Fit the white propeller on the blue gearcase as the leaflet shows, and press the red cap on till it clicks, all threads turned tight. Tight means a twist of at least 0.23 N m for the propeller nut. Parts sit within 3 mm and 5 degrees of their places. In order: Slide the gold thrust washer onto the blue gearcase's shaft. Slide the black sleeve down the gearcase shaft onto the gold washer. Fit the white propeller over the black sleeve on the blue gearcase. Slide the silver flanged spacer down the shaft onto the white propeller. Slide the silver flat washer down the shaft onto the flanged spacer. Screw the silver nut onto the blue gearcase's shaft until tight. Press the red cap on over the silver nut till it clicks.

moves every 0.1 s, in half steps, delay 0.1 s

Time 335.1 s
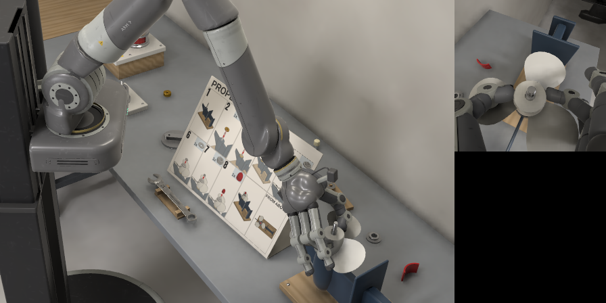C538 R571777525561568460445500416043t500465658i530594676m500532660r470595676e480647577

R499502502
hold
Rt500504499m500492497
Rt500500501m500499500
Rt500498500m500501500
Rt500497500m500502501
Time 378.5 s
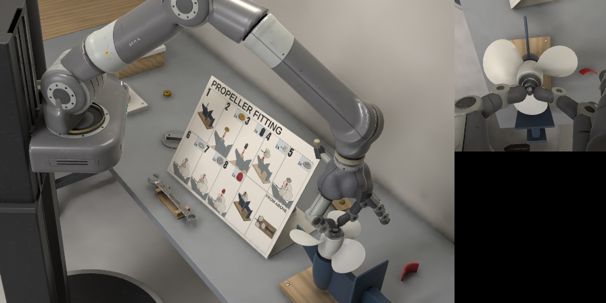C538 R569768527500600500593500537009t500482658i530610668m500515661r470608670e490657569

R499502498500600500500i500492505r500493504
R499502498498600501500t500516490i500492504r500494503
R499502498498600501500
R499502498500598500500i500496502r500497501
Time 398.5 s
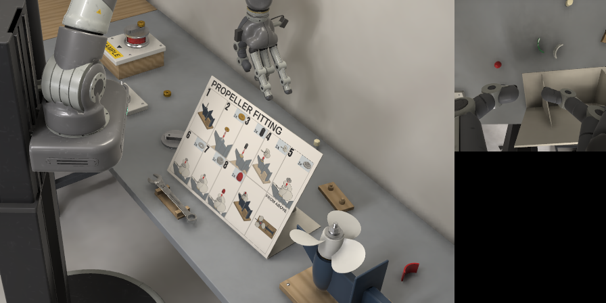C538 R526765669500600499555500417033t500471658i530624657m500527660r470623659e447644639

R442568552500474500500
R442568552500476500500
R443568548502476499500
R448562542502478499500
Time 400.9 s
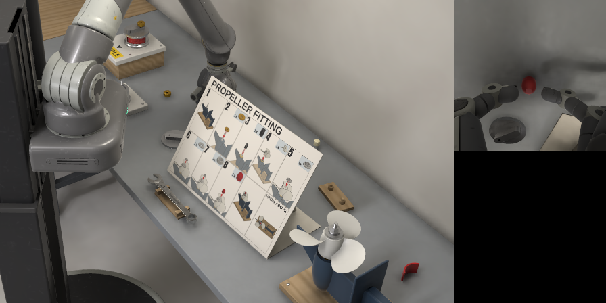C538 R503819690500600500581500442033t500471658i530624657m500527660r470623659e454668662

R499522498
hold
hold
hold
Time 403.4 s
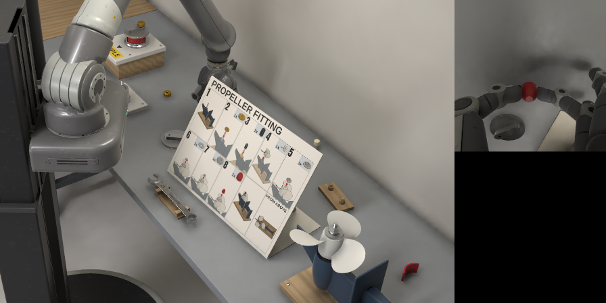C538 R504814689501600500581499442018t500477658i530598675m500518660r470603673e453664660

R550426450500508500500r500496502
R551426447500508500500
R553426447498508501500
R555428446498508501500r500497501
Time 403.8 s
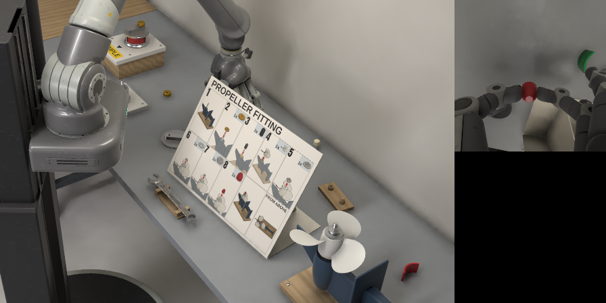C538 R514797679500600501577500437018t500477658i530595676m500518660r470599675e453655651

R553428447500508500500
R553428447500510500500
R553428447498510501500r500498500
R553428447498508501500
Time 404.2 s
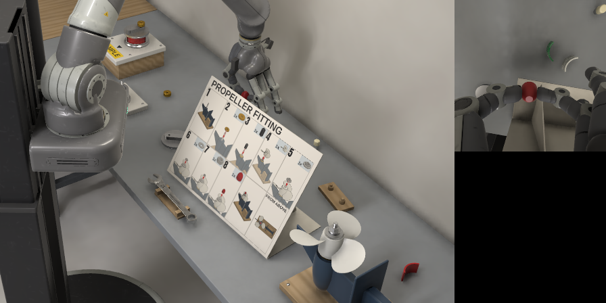C538 R526781666501600501573500431018t500477658i530595676m500518660r470596676e454647641

R553428445500508500500
R549430440500510500500
R545434435498512501500
R544436429498514501500
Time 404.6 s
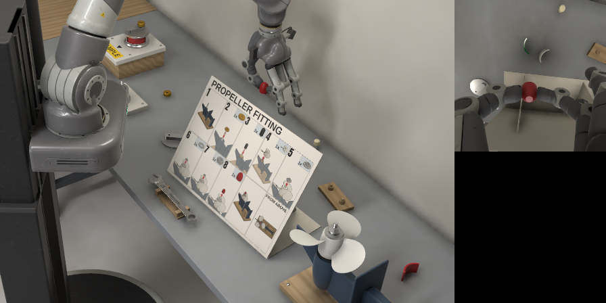C538 R537765654501600501568500427018t500477658i530595676m500518660r470594676e455643633

R539442426500514500500
R534446417500514500500
R528450412500514500500
R523454410500516500500
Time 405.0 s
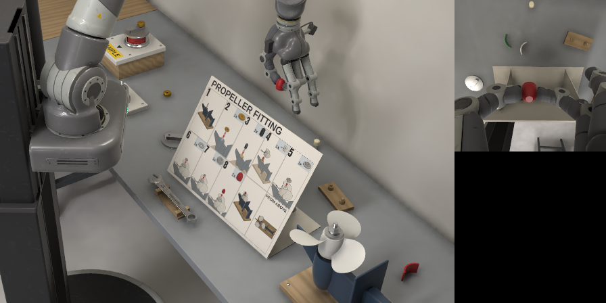C538 R546751637501600501559500420018t500477658i530595676m500518660r470594676e457640625

R518460407498518501500e501494477
R517464403498518501500
R517470403500518500500
R516478399500518500500
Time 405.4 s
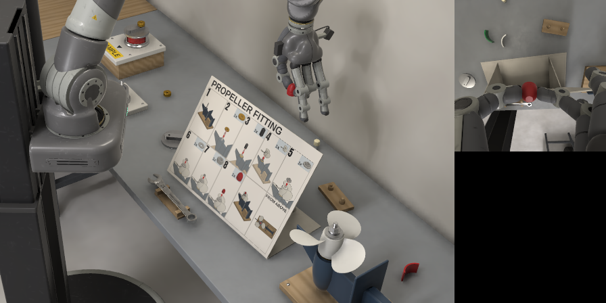C538 R550742616501600500548500412018t500477658i530595676m500518660r470594676e457638618

R516486397500516500500
R518494397500516500500
R518500399498516501500
R518508399498514499500
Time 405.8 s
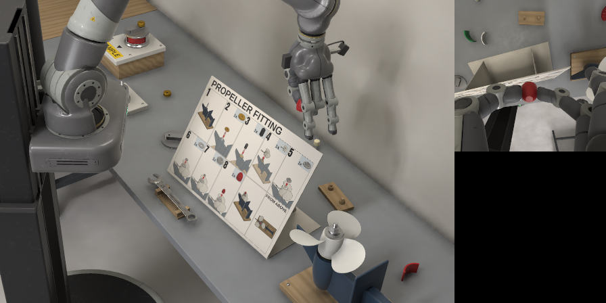C538 R554738593501600501536501407018t500477658i530595676m500518660r470594676e462638612

R520516398499512498500
R521522400500510500500
R521528402500510500500
R519532403499510498500e552530478
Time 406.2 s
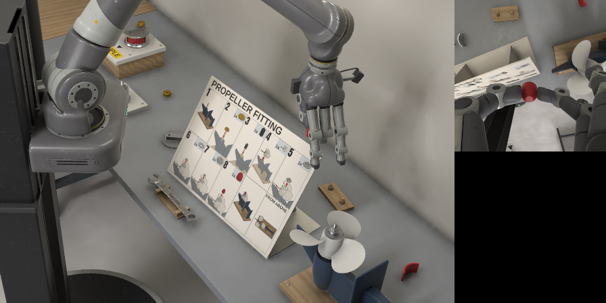C538 R558742571501600501527500404018t500477658i530595676m500518660r470594676e471642607

R519532403498510499500e553532474
R520532405498510499500e552534464
R522534404499510498500e550536458
R520532406499508498500e547538455
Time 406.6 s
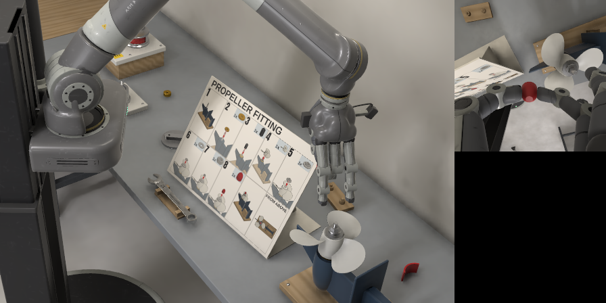C538 R563749549501600500520500402018t500477658i530595676m500518660r470594676e484649600

R518528413499508498500
R513524431499508498500
R510518449
R506508471499502498500
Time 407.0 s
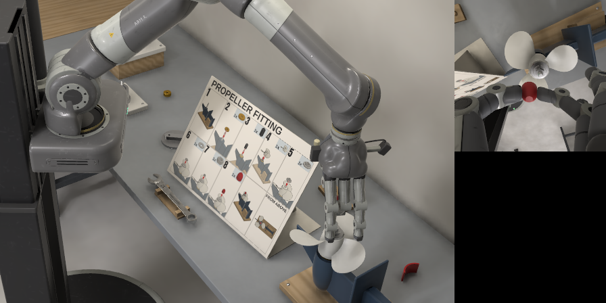C538 R567756530501600500514500401018t500477658i530595676m500518660r470594676e493658590

hold
hold
hold
R500500500
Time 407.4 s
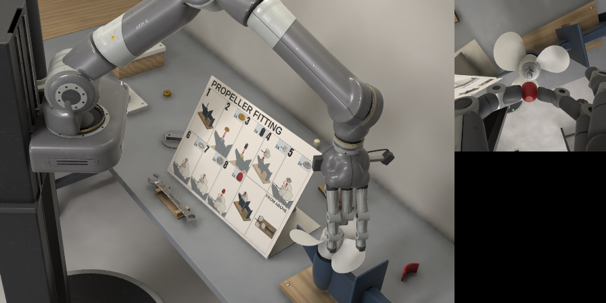C538 R568757526501600500513500401018t500477658i530595676m500518660r470594676e495659588

R502504499
R504516501498500499500
R507526502
R507526502
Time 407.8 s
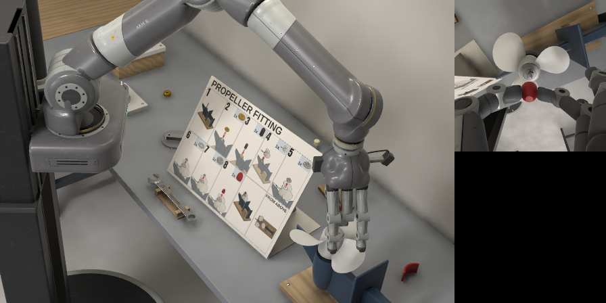C538 R568758526502600499513499401018t500477658i530595676m500518660r470594676e495660588

R504522499
R502518499
R501514502
R500514500
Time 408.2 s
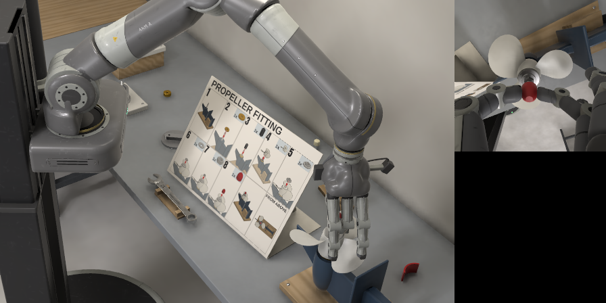C538 R569763526502600499513499401018t500477658i530595676m500518660r470594676e497662588

R500514500
hold
hold
R498508501t500514492m500479489r500501500
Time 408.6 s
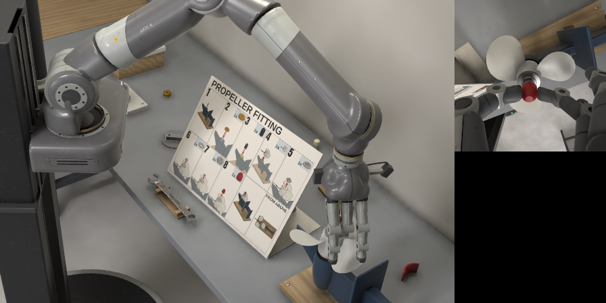C538 R569766527502600499513499401018t500477658i530595676m500518660r470594676e498663588

R498516501t500516491m500476487
R498522501t500516490m500476486
R500528500m500475486
R500534500t500516492m500474485
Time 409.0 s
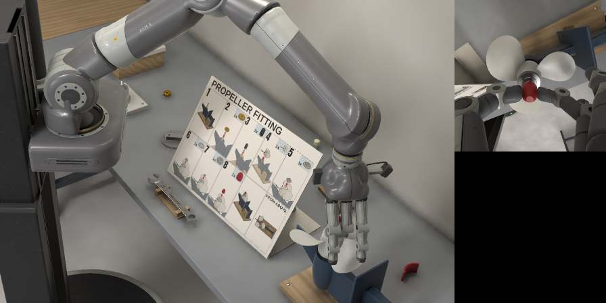C538 R569766527503600499513498401018t500477657i530595676m500519660r470595676e498663588

R498538501
R498538501
hold
hold
R498528501
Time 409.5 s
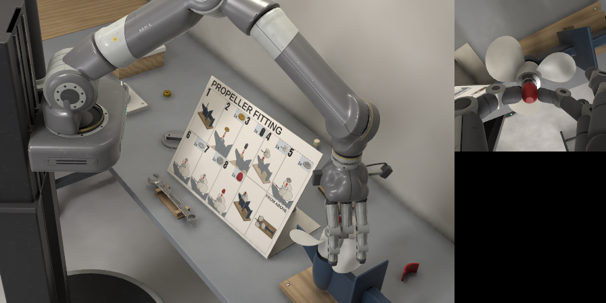C538 R569767527503600499513498401019t500477656i530595676m500520658r470595676e498663588

R498518501
R498510501
R498502501
R498502501
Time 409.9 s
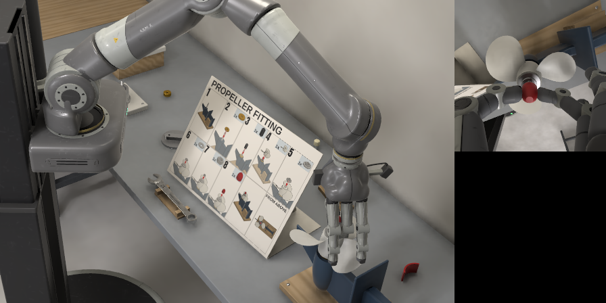C538 R569766527502600499513499401019t500477657i530595676m500519659r470595676e498663588

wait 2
R498500501t500513493i500499500m500478488r500498501
R498494501t500509495i500498501m500484492
R498490501t500506497m500488495
R498488501t500505497m500491495
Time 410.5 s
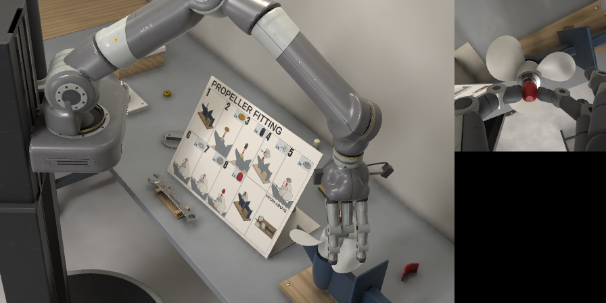C538 R569766527502600499513499401018t500477658i530594677m500519660r470594676e497663588

R498488501t500504498i500501500m500493496
Rt500503498i500501499m500494496r500501500
Rt500502499i500503498m500495497r500503499
Ri500506497m500496498r500506497
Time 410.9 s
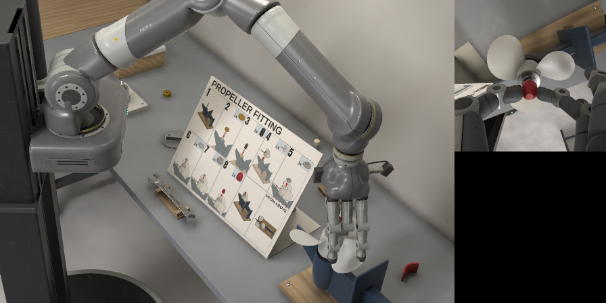C538 R569765527502600499513499401018t500477658i530594677m500518660r470594677e497662588

Rt500501499m500497498
Rt500501500i500499500m500499500r500499500
Rt500499500i500495502m500501500r500496502
Rt500498500m500502500
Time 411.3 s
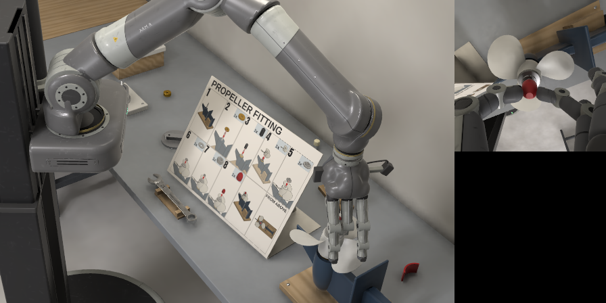C538 R569764527502600499513499401018t500477658i530598675m500519660r470598674e497662588

Rt500496500m500503500
Rt500495500m500504500
Ri500513493m500505500r500514493
Rt500498500i500517491r500517491
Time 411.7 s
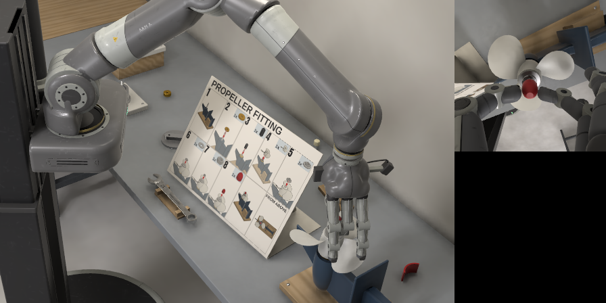C538 R569764527502600499513499401024t500474658i530594676m500522661r470594676e497662588

Ri500521488r500520487
Ri500518488r500515489
R500498500t500497500i500512491m500503499r500513490
R500486500t500490502i500508493m500511503
